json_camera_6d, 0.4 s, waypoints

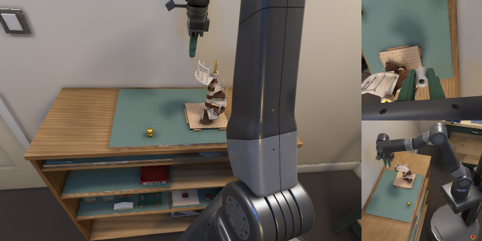R 42 -252 731, -7 74 67, -3 -67 74, 19. Base. Camera 1409, 7 -74 -67
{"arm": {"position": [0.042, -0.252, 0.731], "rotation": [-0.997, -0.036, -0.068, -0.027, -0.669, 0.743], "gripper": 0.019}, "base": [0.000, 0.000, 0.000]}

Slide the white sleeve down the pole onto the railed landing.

{"arm": {"position": [0.120, -0.247, 0.664], "rotation": [-0.998, -0.037, -0.057, -0.018, -0.666, 0.746], "gripper": 0.000}, "base": [0.000, 0.000, 0.000]}
